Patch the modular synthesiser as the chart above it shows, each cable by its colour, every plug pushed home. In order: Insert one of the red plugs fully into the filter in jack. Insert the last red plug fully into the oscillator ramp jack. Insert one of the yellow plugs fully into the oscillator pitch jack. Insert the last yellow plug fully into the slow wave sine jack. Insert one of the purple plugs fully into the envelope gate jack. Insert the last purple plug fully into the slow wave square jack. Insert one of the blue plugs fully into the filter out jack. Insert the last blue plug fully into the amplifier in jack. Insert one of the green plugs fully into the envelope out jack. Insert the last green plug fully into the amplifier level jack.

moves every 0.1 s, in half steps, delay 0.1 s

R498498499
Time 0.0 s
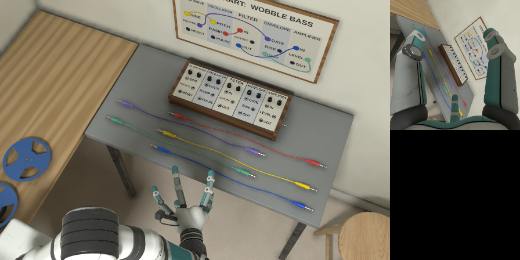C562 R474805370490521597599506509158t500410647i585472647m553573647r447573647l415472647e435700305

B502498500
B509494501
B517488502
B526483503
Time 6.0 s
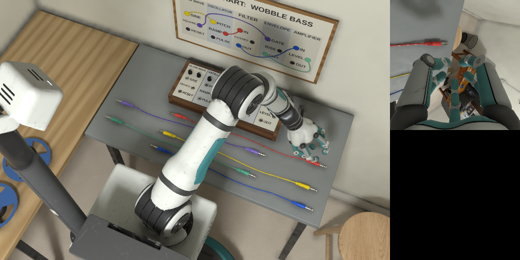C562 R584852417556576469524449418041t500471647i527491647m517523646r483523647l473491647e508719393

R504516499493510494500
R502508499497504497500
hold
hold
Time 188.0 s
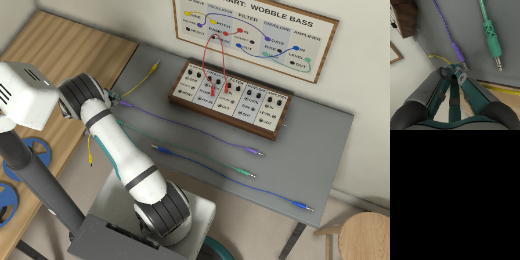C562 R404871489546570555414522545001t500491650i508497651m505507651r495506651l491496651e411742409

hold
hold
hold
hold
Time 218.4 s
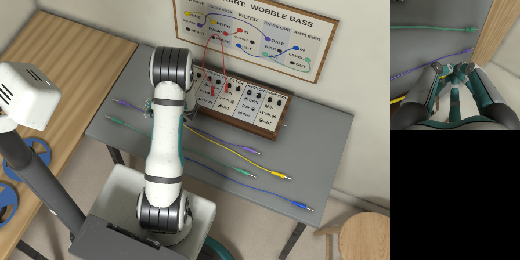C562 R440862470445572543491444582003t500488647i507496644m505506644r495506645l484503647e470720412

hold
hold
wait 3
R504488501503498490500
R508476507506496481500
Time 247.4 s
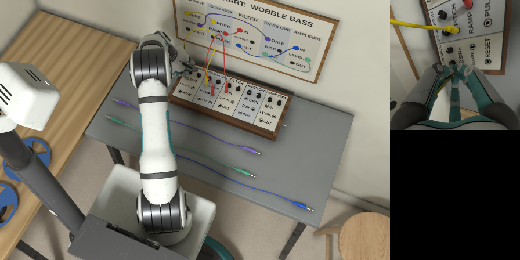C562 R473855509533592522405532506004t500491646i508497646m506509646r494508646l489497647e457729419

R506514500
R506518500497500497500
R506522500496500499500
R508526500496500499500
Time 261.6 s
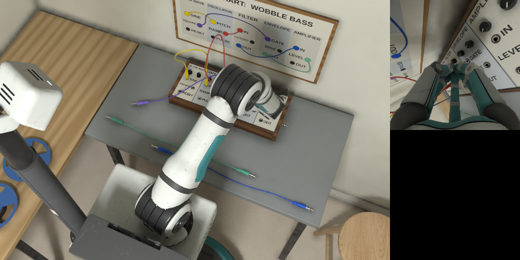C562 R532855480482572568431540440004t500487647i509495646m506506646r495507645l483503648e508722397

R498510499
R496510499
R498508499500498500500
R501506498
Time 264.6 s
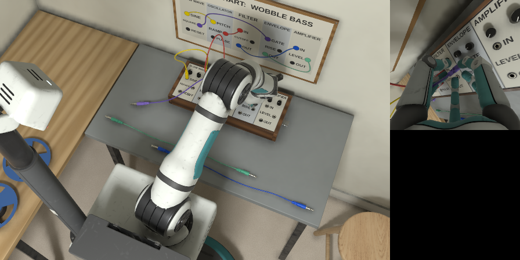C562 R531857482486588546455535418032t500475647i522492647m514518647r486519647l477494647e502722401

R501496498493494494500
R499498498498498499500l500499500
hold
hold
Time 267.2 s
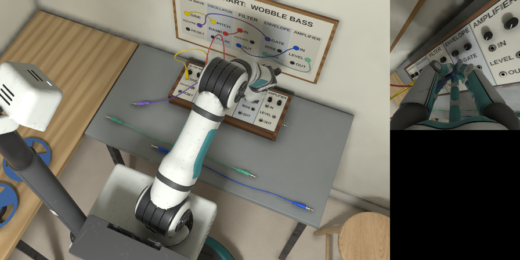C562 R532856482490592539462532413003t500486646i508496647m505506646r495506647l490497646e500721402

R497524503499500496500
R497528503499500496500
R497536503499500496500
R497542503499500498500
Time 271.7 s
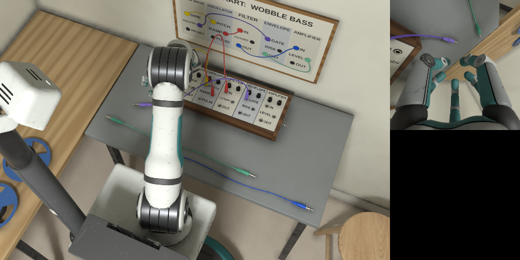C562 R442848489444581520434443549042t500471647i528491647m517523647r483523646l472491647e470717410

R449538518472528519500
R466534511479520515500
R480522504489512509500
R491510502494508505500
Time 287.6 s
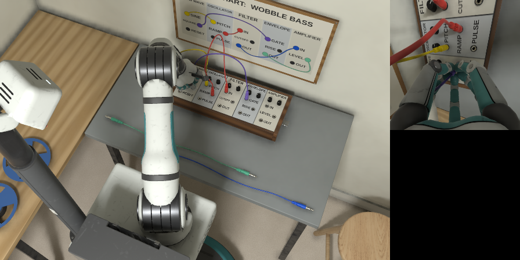C562 R478858497527594522406531487012t500484646i512494645m507511644r492509645l486494647e461723415

R480456477502502501500t500486499i513497501m509511502r492513501l484496498
R473462459512510510500t500492500i510498501r494509501l490497500
R470470441523520521500t500497501r497505501l496499502
R469480428526526531500t500501501
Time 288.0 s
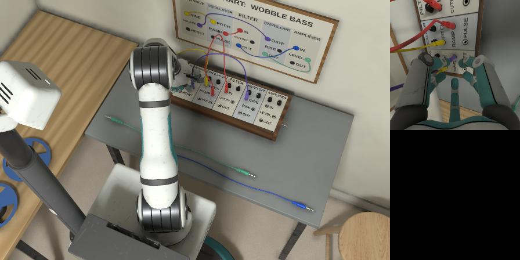C562 R473850491524593527404527494040t500470646i525492646m516522646r484522646l472491645e459715409

R473490423525528537500
R477496424519530541500
R480498427515532542500
R483502432511530541500
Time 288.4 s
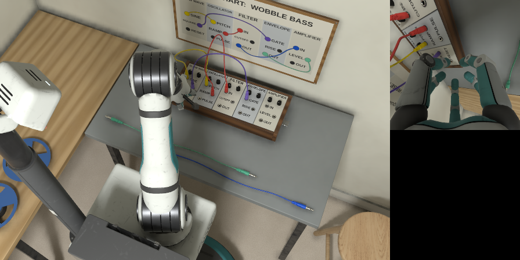C562 R467848476506592539402499518041t500471646i527491646m517523646r483523646l472491647e461704397

R482504434506528542500
R481504438501528544500
R481506436499530546500
R485506439495530544500
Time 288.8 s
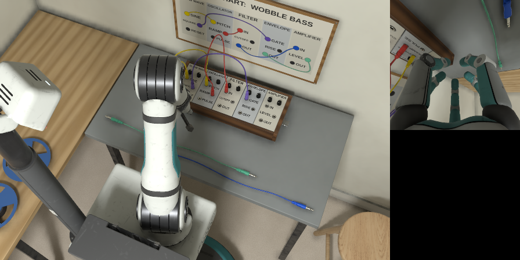C562 R462848463488589544413469538041t500471646i527491646m517523646r483523646l472491647e465700391

R487504444493530544500
R488506448491528543500
R488508450489528543500
R487510452486528542500
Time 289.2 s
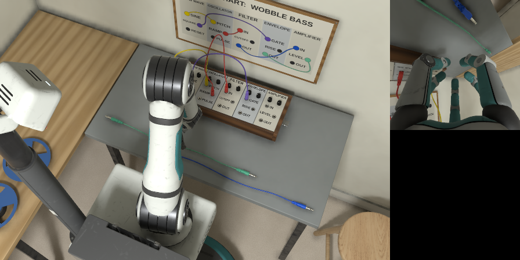C562 R459849451470584544437447557041t500471646i527491646m517523646r483523646l472491647e470700390

R486512456484526541500
R486518462482524540500
R487524467482524540500
R488524476483520535500
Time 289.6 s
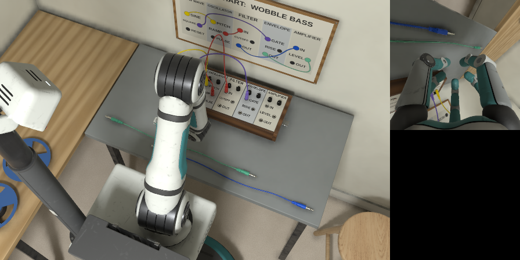C562 R455853443454578542468441574041t500471646i527491646m517523646r483523646l472491647e476703394

R492522485486514527500
R497516491491508516500
R498508493496504507500
R499500496499502504500
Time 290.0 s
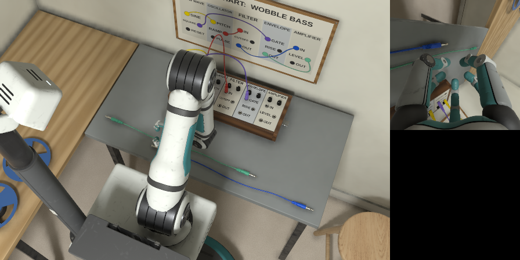C562 R453857440445573540486444582041t500471646i527491646m517523646r483523646l472491647e482710400

hold
R501500498
R501500498
hold
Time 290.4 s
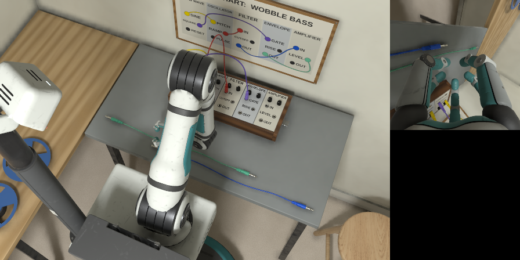C562 R453857440444572540487444582041t500471646i527491646m517523646r483523646l472491647e483711401

hold
R495516494
R488536490
R486558492
R488570492
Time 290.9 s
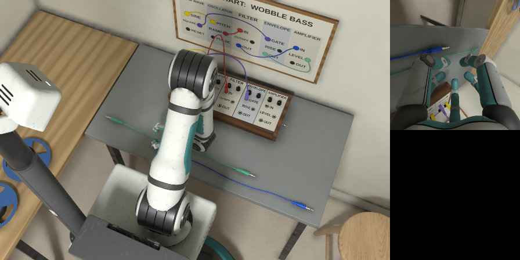C562 R451861439444573540487445582041t500471646i527491646m517523646r483523646l472491647e483714404

R493564494
R499546496
R501528496
R501514496
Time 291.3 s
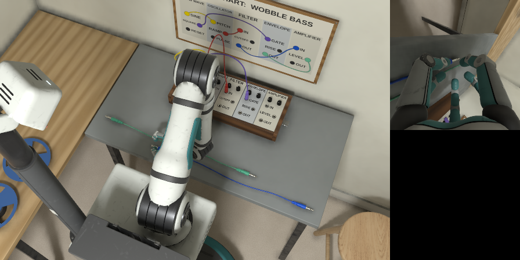C562 R450875438444572540487445582041t500471646i527491646m517523646r483523646l472491647e485727414

R501504498
hold
hold
R501504498t500501500i499500500m499499500r501499500l502501499
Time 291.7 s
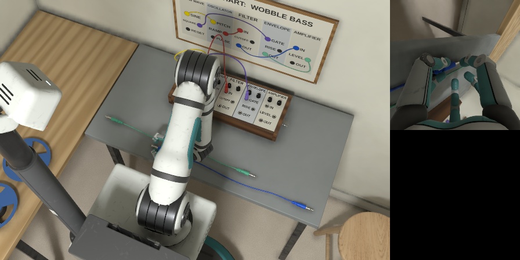C562 R449877438444573540487444582041t500471646i527491646m517523646r483523646l472491647e486729415

R501510498t500505500i495501500m497496500r503496500l506502499
R501512498t500507500i492502500m495493500r505493500l508502500
R501510498t500508501i490503500m494491500r506491500l510502501
R501506498t500508501i489504500m493491500r507491500l509501501
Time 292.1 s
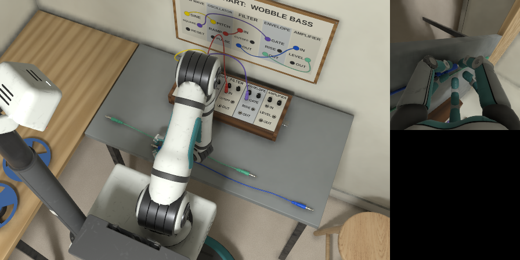C562 R450878438444573540487445582029t500480645i522492647m514519647r486519647l479496646e486731416

R500504500t500509502i489504500m493491500r507491500l510500501
Rt500505498i490503495m494492495r506492495l512499495
Rt500513492i481506488m488484488r512483488l524501487
Rt500519487i475508482m485479482r515479482l533502479
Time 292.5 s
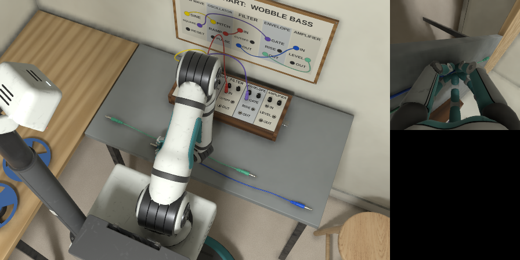C562 R450879438444573540487445582008t500486647i510496645m507509645r494509645l482501648e486731417

Rt500519489i479508485m486482485r514482485l531501481
Rt500517491i484507489m489485489r512485488l528501484
Rt500518489i482508487m487483486r513483486l530501482
R499490498
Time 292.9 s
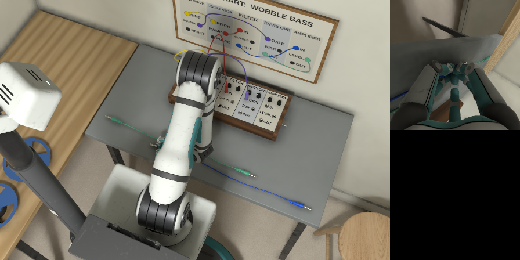C562 R450879438444573540487444582004t500487646i506496643m505507644r495506644l484502647e486732417

R499480498
R501466496t500516491i485507489m489486488r511486488l526500484
R501456496t500514493i489506492m491489491r508489491l523499488
R501446498
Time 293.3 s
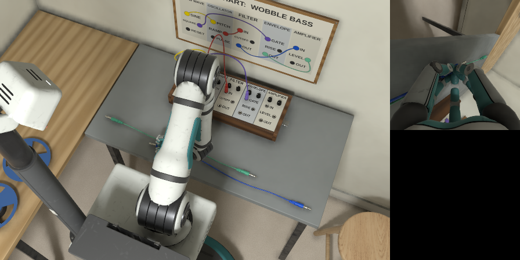C562 R450874438444573540487445582004t500487647i506496644m506506644r495506644l484502647e485728415

R501442498t500514492
R501452496
R501468498
R501482498r508490492l522498488
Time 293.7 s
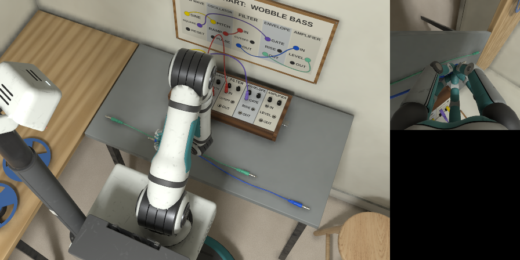C562 R450864438444573540487445582004t500487647i506496644m506507644r495506644l484502648e483717407

hold
Ri490506493m491489492
hold
R502496499502500499500
R506482502504496493500
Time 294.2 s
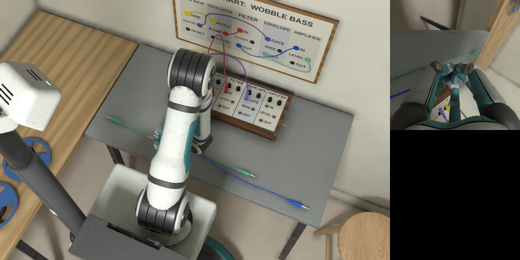C562 R450862438444573540487445582004t500487647i506496644m506507645r495506644l484502648e482715405

R513466506505490483500t500513492m491490491
R523454513507482469500m491490492l521497489
R535446523509476457500i490505493r507491493
R547450533509474448500t500514491i489506491m491489490r508489491l523497487
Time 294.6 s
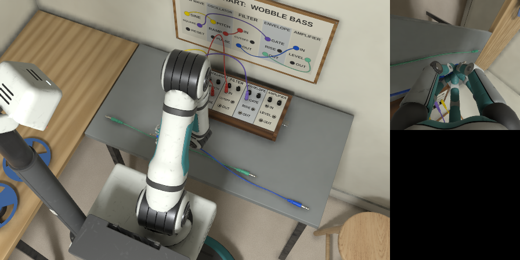C562 R453856440451578539473444578004t500486647i506496644m506507645r495506644l484502648e478707398

R557460540510476447500t500515491i488506491m490488490r509489491
R562470545508480446500t500517490i485507489m489486488r510487489l526498485
R564476546504482445500t500519489i483508487m487484486r512484486l529499482
R565478547504482445500t500519488i482508486m486483485r512484485l530499481
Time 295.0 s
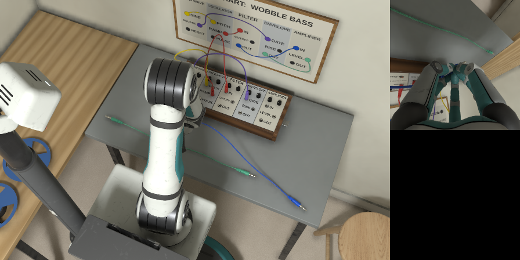C562 R465848449477590538440456567004t500487647i506496644m506507645r495506644l484502648e471698386

R567482547502484444500
R562486544501488448500
R559488540502490452500
R559494540502490452500
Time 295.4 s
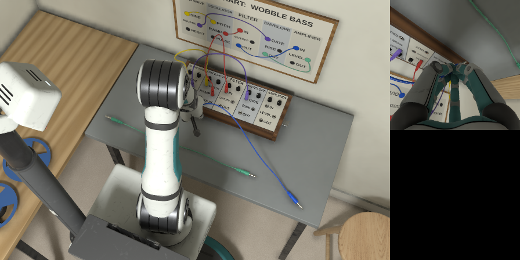C562 R480844459509592538420483558004t500487647i505496643m506506644r495506644l484502647e467697386

R562498544501492448500
R562512544499492448500
R558526542496490449500
R547536533497492455500
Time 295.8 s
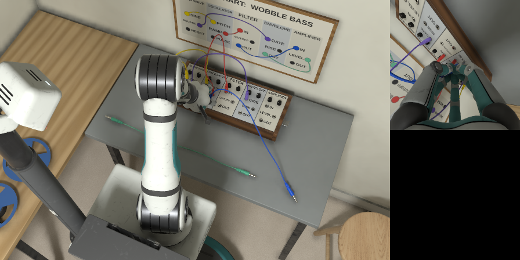C562 R494844469539583540416514552004t500487647i505496643m506506644r495506644l484502647e465702394

R534540520496492465500
R521534508497494476500
R510522501498498487500t501517490i487507490m489487489r510487489l525497486
R504510499t501515491i489506492m491489491r508489491l522496488
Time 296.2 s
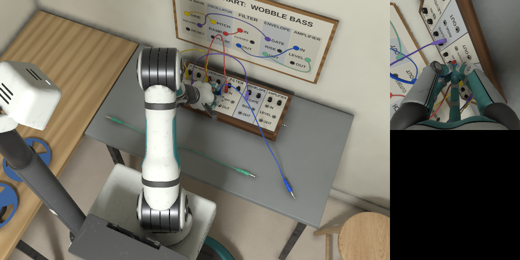C562 R502851475556572541419537546004t500487647i505496643m506506644r495506644l484502647e464713407

R502502499501500498500t501515491
R503500497t501515491l523496488
Rt501515491
hold
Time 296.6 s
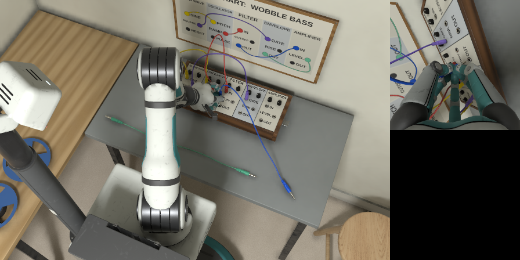C562 R502852476558570541420539546004t500486647i506496644m506507645r495506644l484502648e464714408

hold
hold
R501500496
R499504496498500499500
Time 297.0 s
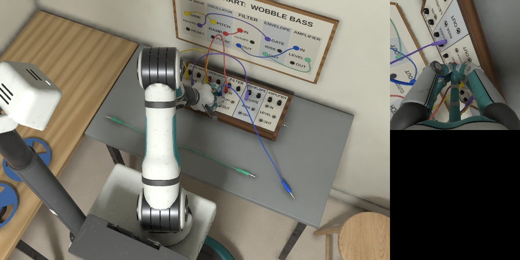C562 R502852475558570541420539546004t500486647i506496644m506507645r495506644l484502648e464714408

R499508496499500498500
R499510498
R501510498
R501510498
